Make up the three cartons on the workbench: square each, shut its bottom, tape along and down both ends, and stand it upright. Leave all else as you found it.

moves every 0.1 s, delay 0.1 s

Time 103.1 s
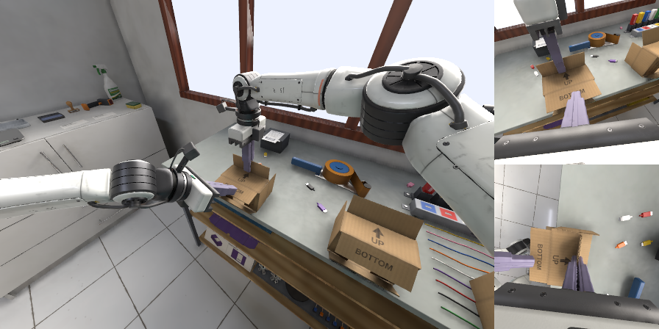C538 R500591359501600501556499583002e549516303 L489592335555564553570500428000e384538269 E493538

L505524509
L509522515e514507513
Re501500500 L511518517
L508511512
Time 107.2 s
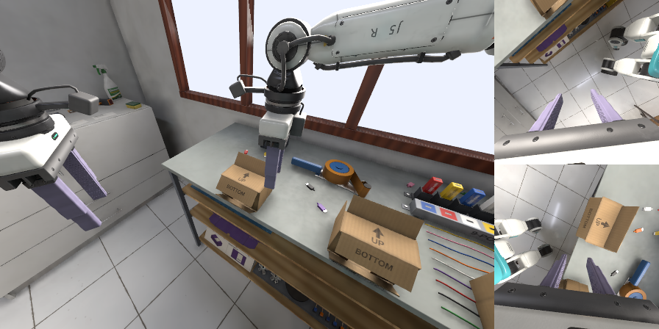C538 R515569325500600501536499593050e581493288 L423569300500600500546500411070e373515246 E493538

hold
B500500493
R500500500 B500500481
R501500500 L501500501 B500500467
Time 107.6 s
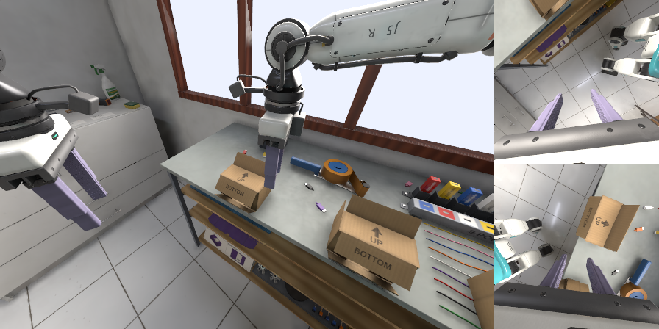C538 R515569325500600500536500593050e580493289 L423569300500600500546500411070e372515245 E493538

B500500454
R501500500 L501500501 B500500443
R501500500 B500500435
B500500430
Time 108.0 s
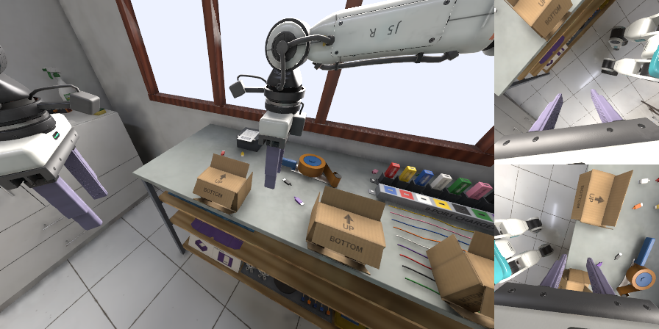C538 R515569324500600500536500593050e579493291 L423569300500600500546500411070e372515243 E493538

L501500500 B500500427
B500500426
B500500427
B500500432
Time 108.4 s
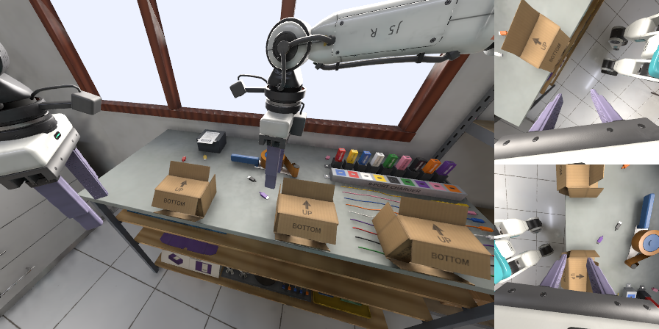C538 R515569325500600500536500593050e579493291 L423569300500600500546500411070e372515243 E493538

B500500440
B500500449
B500500460
L499500499 B500500474
